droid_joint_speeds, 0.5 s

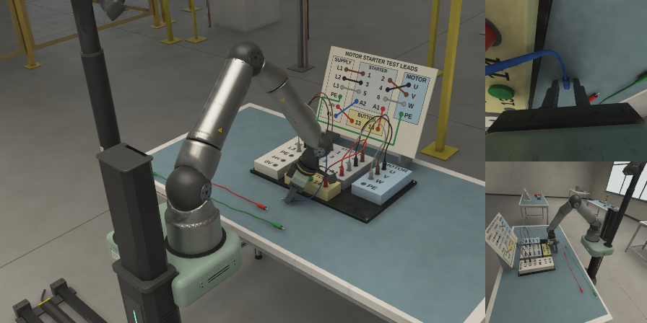R joints -15 46 -27 114 53 55 14, 460 34 858, -19 40 -90, -90 -43 0, 26. Torso joints 565. Base. Camera -710 -1002 1888, 60 63 -49, 70 -71 -7

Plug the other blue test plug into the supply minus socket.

[0.00, 0.00, 0.00, 0.00, 0.00, 0.00, 0.00, 1.00, 0.000, 0.000, 0.000, 0.000]
